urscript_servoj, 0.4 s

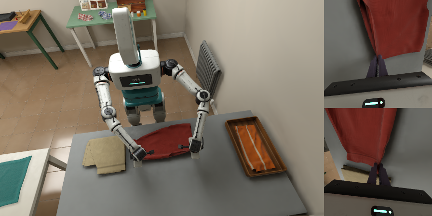R joints 81 -8 -104 31 94 -96 -52, 531 -79 45, -23 -26 -94, 97 -2 -24, 9. L joints 81 35 -95 59 89 -92 -67, 524 329 46, -24 10 -96, -97 1 25, 5. Torso joints 386. Base. Camera 901 116 1143, -58 3 -82, 11 99 -4
servoj([1.4195, -0.1385, -1.8226, 0.5343, 1.6348, -1.6766, -0.9055]) # right
rq_move(238) # right
servoj([1.4076, 0.6189, -1.6653, 1.0346, 1.5608, -1.6043, -1.1696]) # left
rq_move(245) # left
set_torso([0.386])
set_base([0.000, 0.000, 0.0000])

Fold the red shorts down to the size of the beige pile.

servoj([1.4180, -0.1421, -1.8237, 0.5272, 1.6332, -1.6759, -0.9096]) # right
rq_move(246) # right
servoj([1.4069, 0.6174, -1.6658, 1.0318, 1.5595, -1.6033, -1.1708]) # left
rq_move(242) # left
set_base([0.002, 0.000, 0.0005])
